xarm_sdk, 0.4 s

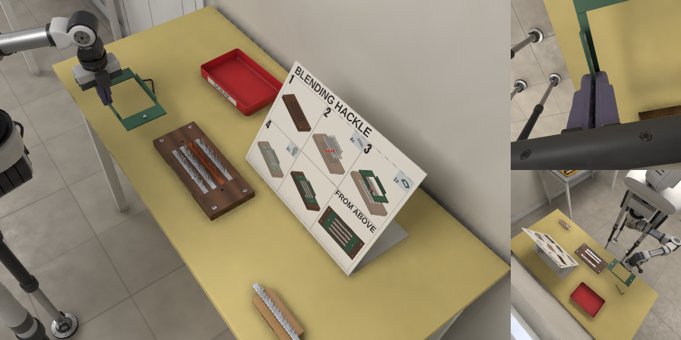R 541 214 100, 0 0 -100, 100 -1 0, 3. Base. Camera 298 -818 1008, 37 51 -78, 81 -58 0
arm.set_servo_cartesian([541.5, 214.3, 100.3, 179.7, -0.1, 89.6])
arm.set_gripper_position(22)
base.move(0.0, 0.0, 0.0)

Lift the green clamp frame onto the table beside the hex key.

arm.set_servo_cartesian([533.6, 253.8, 53.9, 179.2, -0.2, 89.7])
arm.set_gripper_position(0)
